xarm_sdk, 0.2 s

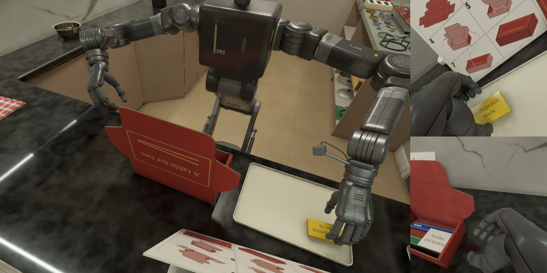R 467 -255 175, 0 64 -77, 100 1 0, 30, tips 15 25 124, 22 69 125, 4 69 125, -12 70 121, -28 72 109. L 550 447 60, 0 0 -100, -99 -11 0, 58, tips 15 -10 124, 21 -83 125, 4 -84 125, -13 -84 122, -28 -86 109. Base. Camera 919 213 621, -67 -24 -71, -37 93 4
right.set_servo_cartesian([467.5, -254.7, 174.8, 179.8, -40.1, 90.5])
right.set_gripper_position(263)
right.move_thumb(15.1, 24.6, 124.2)
right.move_index(21.6, 69.3, 125.2)
right.move_middle(4.1, 69.4, 125.3)
right.move_ring(-12.3, 70.1, 121.3)
right.move_little(-27.8, 72.4, 109.3)
left.set_servo_cartesian([550.1, 447.0, 59.7, -180.0, 0.1, -83.6])
left.set_gripper_position(517)
left.move_thumb(15.3, -10.2, 124.1)
left.move_index(21.2, -83.4, 125.4)
left.move_middle(3.6, -83.8, 124.9)
left.move_ring(-12.6, -84.2, 121.9)
left.move_little(-27.7, -85.7, 108.9)
base.move(0.0, 0.0, 0.0)

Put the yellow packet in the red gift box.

right.set_servo_cartesian([467.6, -254.7, 174.6, 179.8, -40.1, 90.5])
right.set_gripper_position(261)
right.move_thumb(15.2, 25.0, 124.0)
right.move_index(21.4, 69.6, 125.2)
right.move_middle(4.1, 69.3, 125.4)
right.move_ring(-12.3, 70.1, 121.2)
right.move_little(-27.7, 72.2, 109.3)
left.set_servo_cartesian([553.4, 447.1, 42.8, -179.9, 0.1, -83.6])
left.set_gripper_position(519)
left.move_thumb(15.4, -9.9, 124.1)
left.move_index(21.1, -83.7, 125.4)
left.move_middle(3.6, -83.9, 124.9)
left.move_ring(-12.6, -84.0, 121.9)
base.move(-0.1, -0.1, 0.0)
